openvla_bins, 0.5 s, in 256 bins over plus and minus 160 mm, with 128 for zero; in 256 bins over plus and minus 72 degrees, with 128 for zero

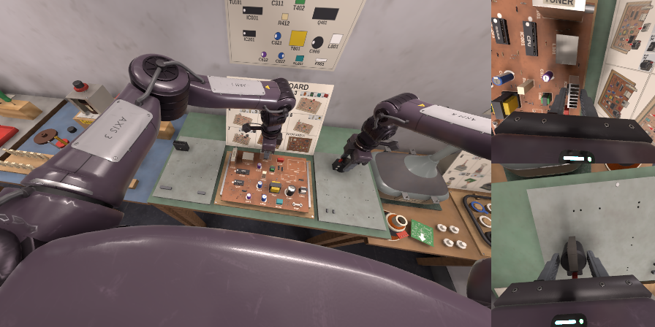R 420 -3 690, 0 52 85, -15 85 -51, 53. L 89 -46 692, 0 52 86, 14 -85 51, 27. Base. Camera 635, 0 -52 -86

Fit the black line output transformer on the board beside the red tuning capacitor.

128 126 124 128 128 128 81 128 125 124 128 128 128 62 128 128 128
